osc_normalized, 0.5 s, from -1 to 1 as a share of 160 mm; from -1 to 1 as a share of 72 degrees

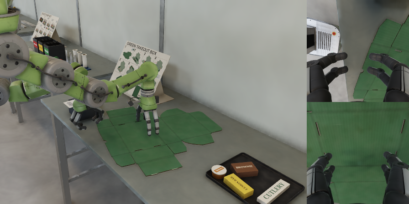R 596 79 850, 0 0 -100, 0 100 0, 126, tips 18 -71 146, 18 71 147, -18 71 147, -18 -71 147. L 355 164 853, 15 0 -99, 96 24 14, 46, tips 18 31 130, 18 -31 131, -18 -31 131, -18 31 131. Base. Camera 151 -1023 1522, 36 83 -42, 92 -39 1

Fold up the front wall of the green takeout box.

[0.000, 0.000, 0.000, 0.000, 0.000, 0.000, -0.99, 0.000, 0.000, 0.000, 0.000, 0.000, 0.000, 0.000, 0.000, 0.000, 0.000, 0.000, 0.000, -0.100, 0.020, -0.071, 0.022, -0.004, -0.163, 0.27, 0.000, 0.000, 0.000, 0.000, 0.000, 0.000, 0.000, 0.000, 0.000, 0.000, 0.000, 0.000, 0.000, 0.000, 0.000]
